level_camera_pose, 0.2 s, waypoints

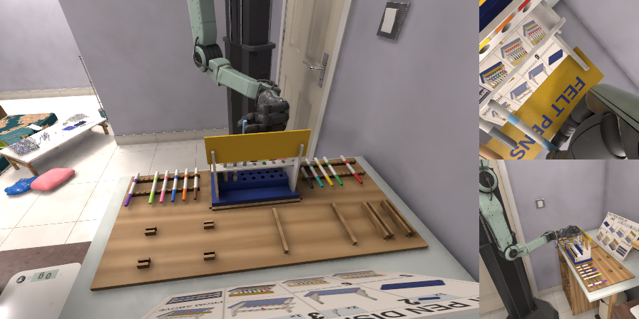R 16 262 460, -70 -17 -69, 71 -9 -70, 0, tips 20 43 149, 22 67 151, 8 53 78, -14 51 70. Base. Camera 489, -1 62 79, 100 1 0
R504565365430483431571491430000t500500500i500500500m500500500r500500500 B500500500

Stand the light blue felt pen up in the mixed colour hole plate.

R504567365t501507498i501493498
